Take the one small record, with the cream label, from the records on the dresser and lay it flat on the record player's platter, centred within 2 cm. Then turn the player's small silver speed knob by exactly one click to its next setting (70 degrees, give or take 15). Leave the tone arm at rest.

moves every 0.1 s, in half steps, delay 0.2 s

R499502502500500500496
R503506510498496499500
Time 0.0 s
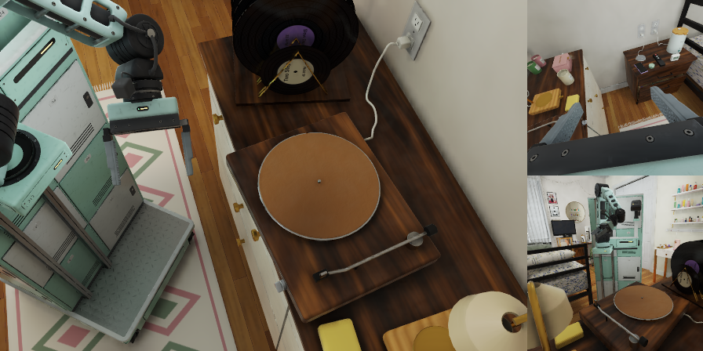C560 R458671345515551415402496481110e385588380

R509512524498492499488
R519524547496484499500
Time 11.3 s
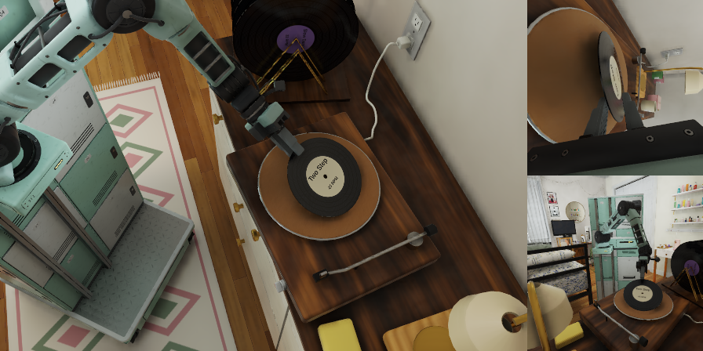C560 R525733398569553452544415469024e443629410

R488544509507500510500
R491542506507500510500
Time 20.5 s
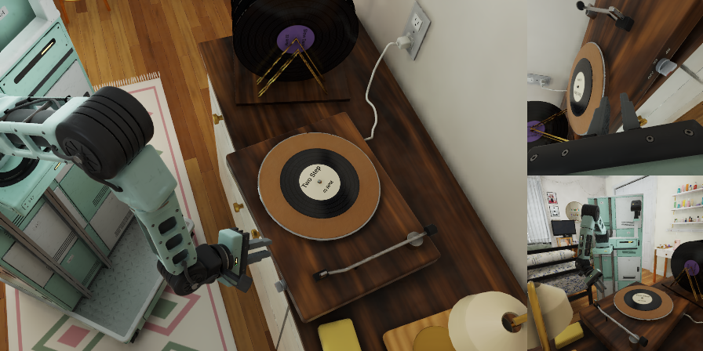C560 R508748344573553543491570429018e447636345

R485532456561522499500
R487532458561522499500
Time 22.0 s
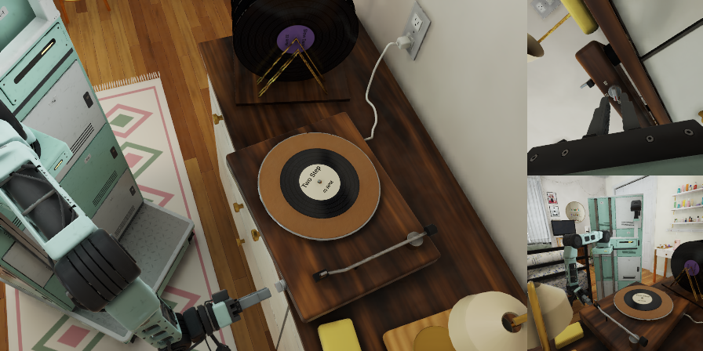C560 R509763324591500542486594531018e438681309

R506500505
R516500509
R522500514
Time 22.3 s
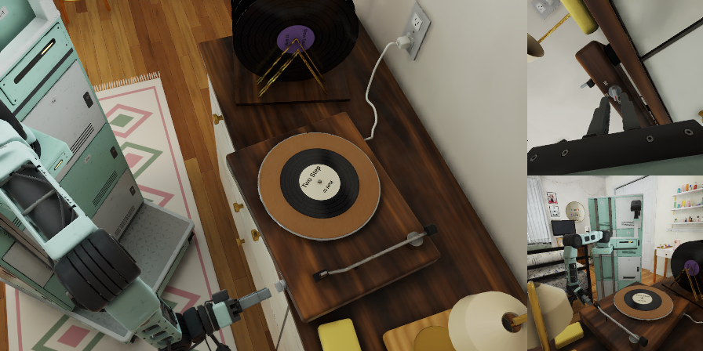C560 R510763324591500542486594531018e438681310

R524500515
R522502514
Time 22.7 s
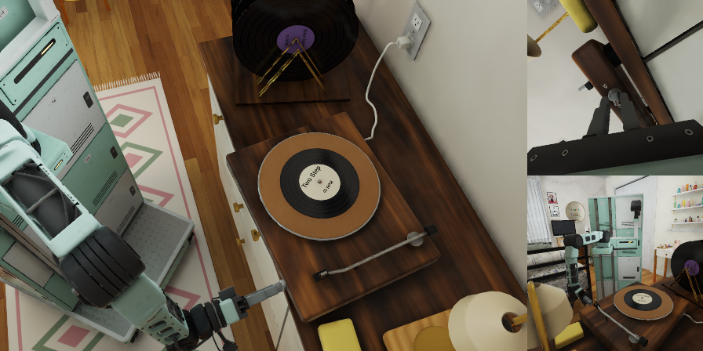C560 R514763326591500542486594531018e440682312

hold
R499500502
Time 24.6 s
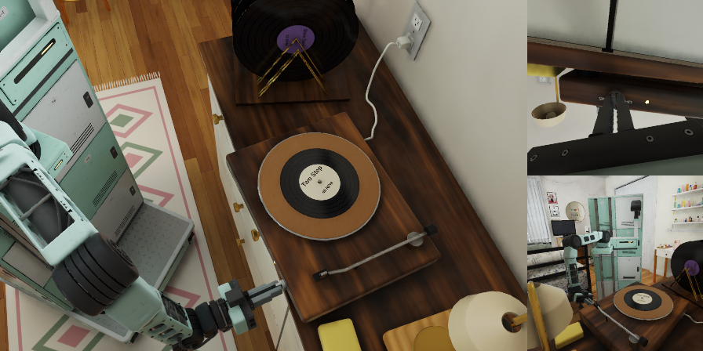C560 R516763327591500542459522588007e436683307

R499500502514500508500
hold
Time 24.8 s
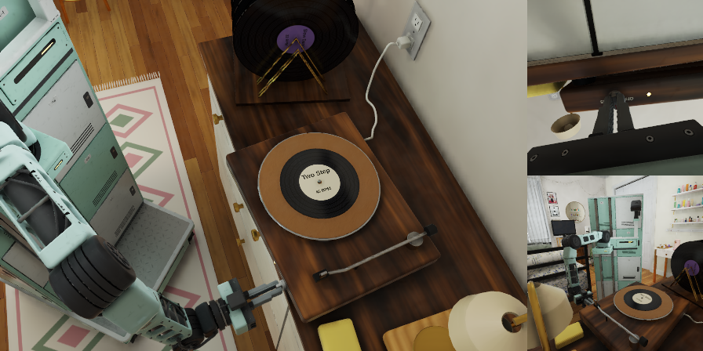C560 R516763327591500542458507590007e436683307

hold
R499500502499500502517
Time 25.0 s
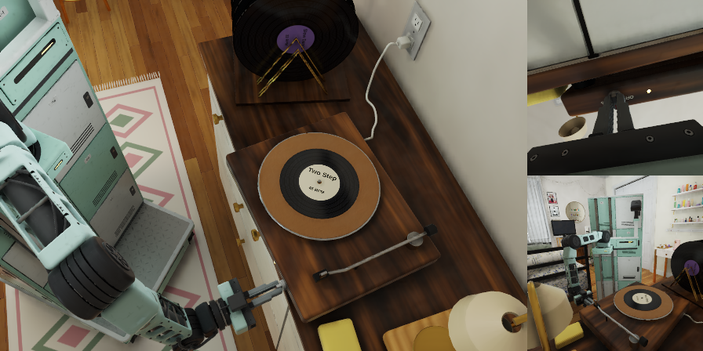C560 R516763327591500542458500591007e435683307

hold
hold
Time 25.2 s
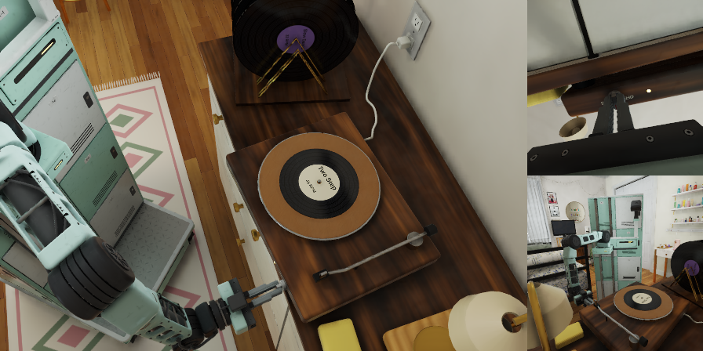C560 R516763327591500542458500591007e435683307

hold
hold
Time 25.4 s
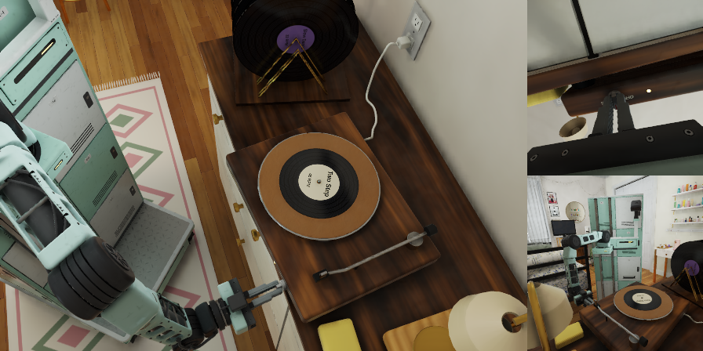C560 R516763327591500542458500591024e435683307

R491502498
R478500493500500500506
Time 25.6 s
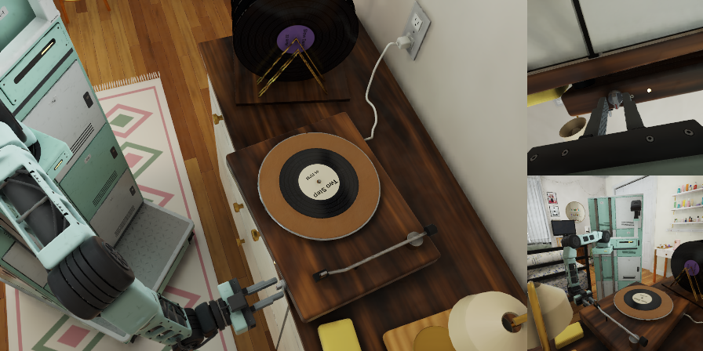C560 R516763327591500542458500591024e435683307

R460496483
R447490477500500500510
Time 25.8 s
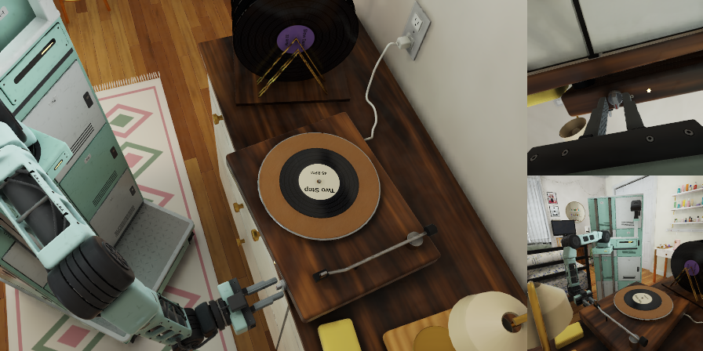C560 R515763326591500542458500591024e435683307

R439484474
R441478475498500499505
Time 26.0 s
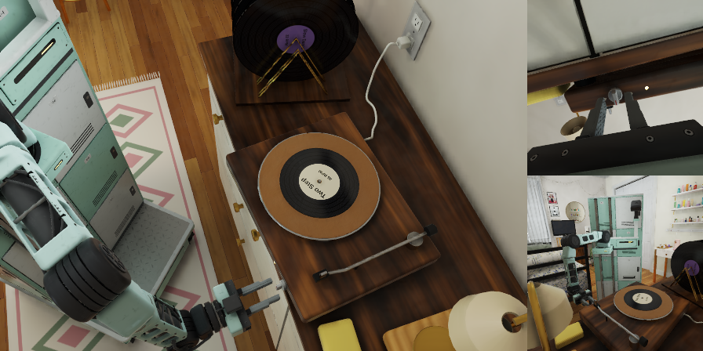C560 R511762324591500542458499591040e432681304

R452480481
R464486488
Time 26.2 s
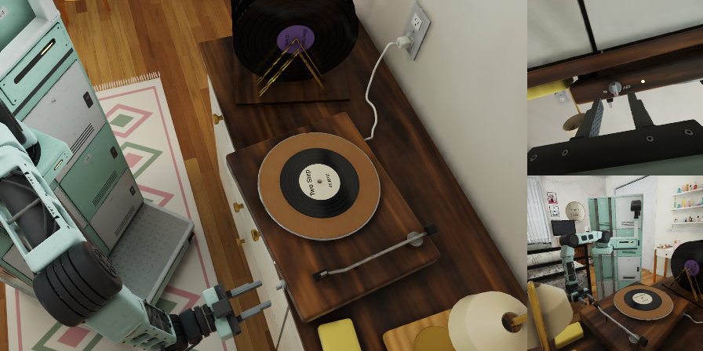C560 R505761321591500542458499591045e430678302

R481492496
hold
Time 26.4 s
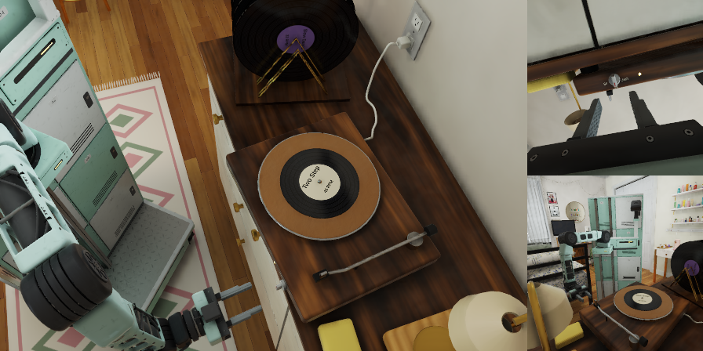C560 R500759319591500542458500591045e428676301

hold
hold
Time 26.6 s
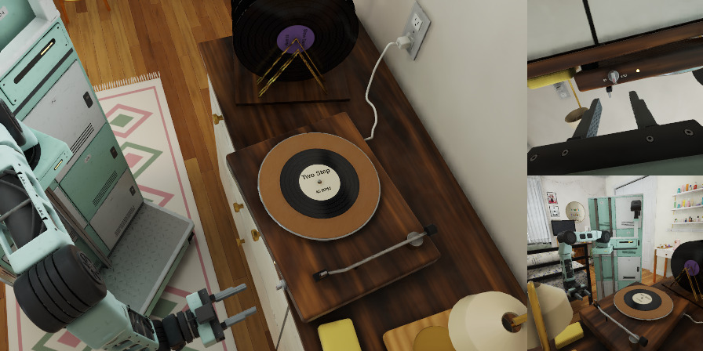C560 R499758319591500542458500591045e427676300

hold
hold
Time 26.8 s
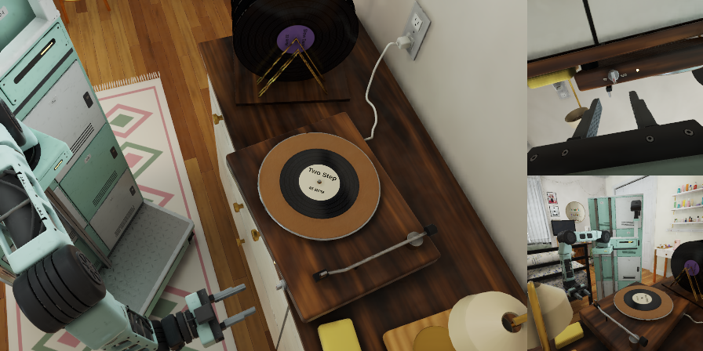C560 R499758319591500542458500591045e427676300

R500502503
hold
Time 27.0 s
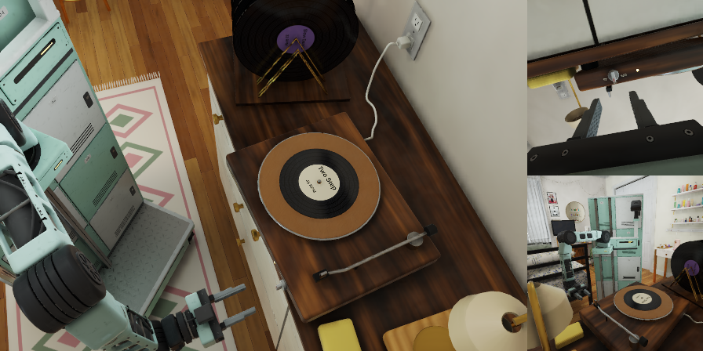C560 R499758319591500542458500591045e427676300

hold
hold
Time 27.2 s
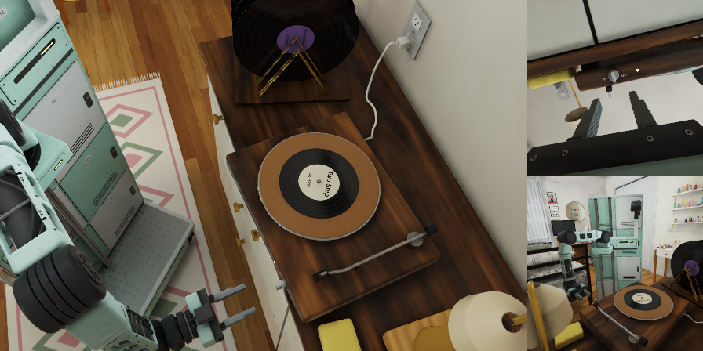C560 R499758319591500542458500591045e427676300

hold
hold
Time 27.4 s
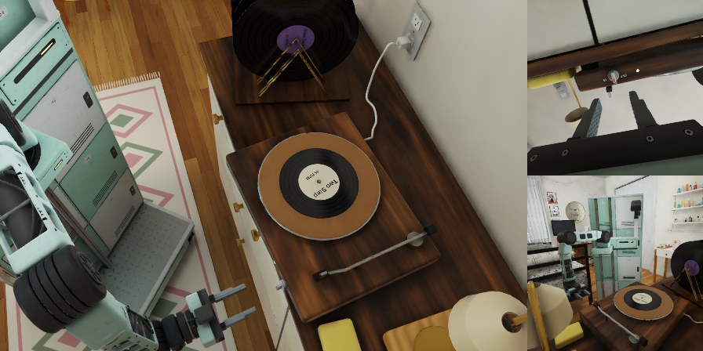C560 R499758319591500542458500591045e427676300

hold
hold
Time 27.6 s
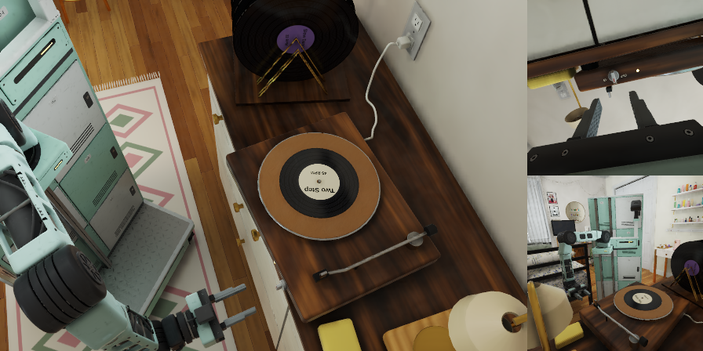C560 R499758319591500542458500591045e427676300

hold
hold
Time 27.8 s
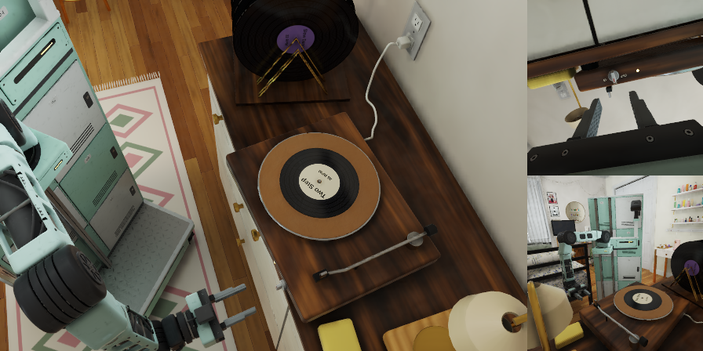C560 R499758319591500542458500591045e427676300

hold
hold
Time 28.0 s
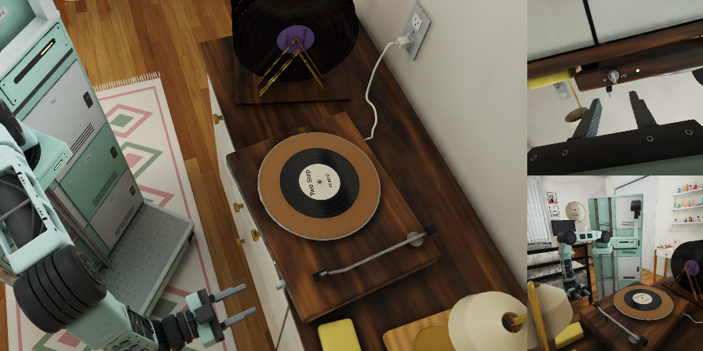C560 R499758319591500542458500591045e427676300

hold
hold
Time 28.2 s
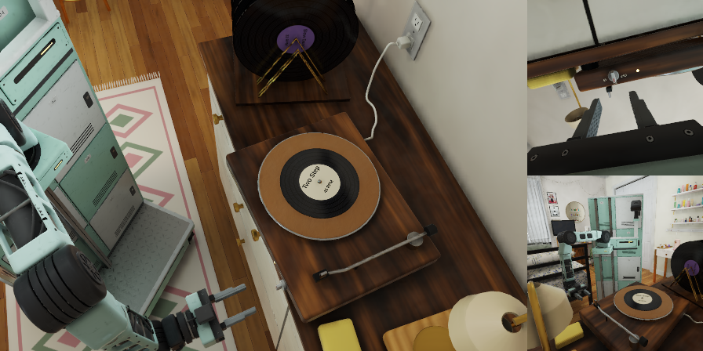C560 R499758319591500542458500591045e427676300

hold
hold
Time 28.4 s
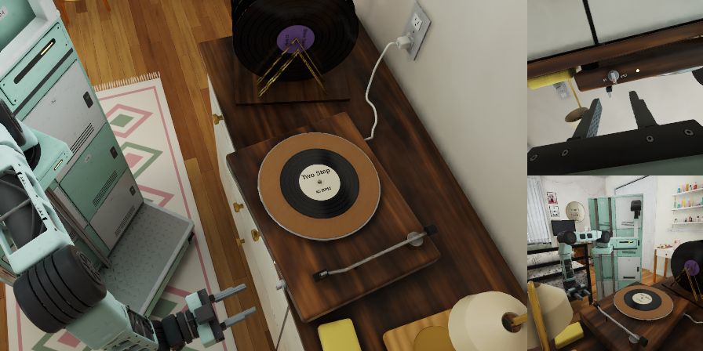C560 R499758319591500542458500591045e427676300

hold
hold
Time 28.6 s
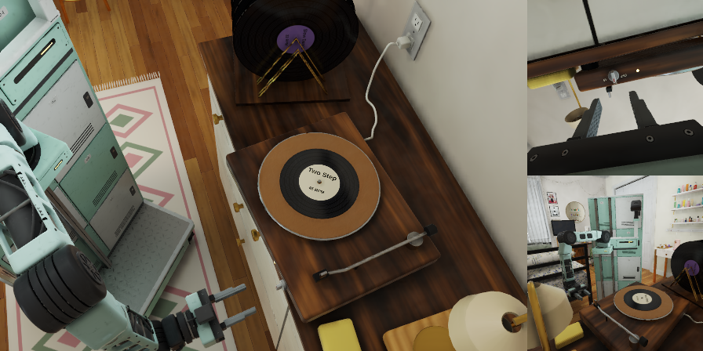C560 R499758319591500542458500591045e427676300

done
